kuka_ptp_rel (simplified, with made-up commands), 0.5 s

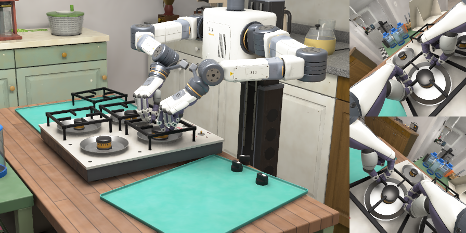R joints 88 -12 -93 68 54 -64 77, 574 249 107, 1 17 -98, 96 26 5, 0, tips 15 39 124, 21 57 125, 5 52 125, -11 43 56, -22 42 51. L joints 78 75 -82 99 89 -47 11, 575 365 106, 1 -18 -98, -97 25 -5, 0, tips 16 -39 124, 22 -57 125, 8 -53 125, -10 -43 56, -22 -42 51. Torso joints 642. Base. Camera 1373 1685 628, -50 -81 -30, -85 52 1

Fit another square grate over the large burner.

R: PTP_REL {A1 0.86, A2 0.33, A3 0.77, A4 0.76, A5 0.55, A6 -0.88, A7 -0.18}
R: GRIP(5.4)
R: SET_thumb({thumb_x 0.6, thumb_y -37.9, thumb_z 18.4})
R: SET_index({index_x 0.4, index_y 21.9, index_z 8.1})
R: SET_middle({middle_x 0.1, middle_y 18.8, middle_z 9.5})
L: PTP_REL {A1 0.65, A2 0.41, A3 0.74, A4 0.53, A5 0.43, A6 -0.96, A7 0.32}
L: GRIP(5.3)
L: SET_thumb({thumb_x -0.5, thumb_y 38.5, thumb_z 19.3})
L: SET_index({index_x 2.3, index_y -24.8, index_z 10.3})
L: SET_middle({middle_x 2.7, middle_y -15.3, middle_z 7.0})
